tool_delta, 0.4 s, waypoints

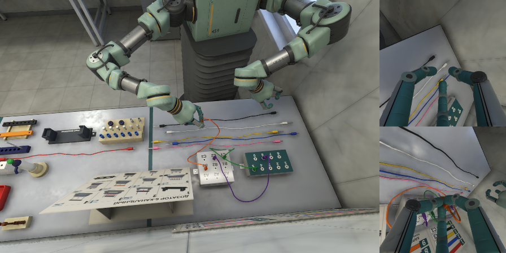R 42 628 340, 61 79 3, 79 -61 8, 4, tips 0 -8 143, 11 4 143, -10 4 143. L 366 628 453, 71 70 8, 70 -71 8, 28, tips 0 22 147, 19 -11 147, -19 -11 147. Base. Camera 777, 0 89 45, 100 0 0

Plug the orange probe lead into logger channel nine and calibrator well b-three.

R500504502500500500509t501500500i470496479m527497482 L500503504501500500501t500500500i501499500m500500500
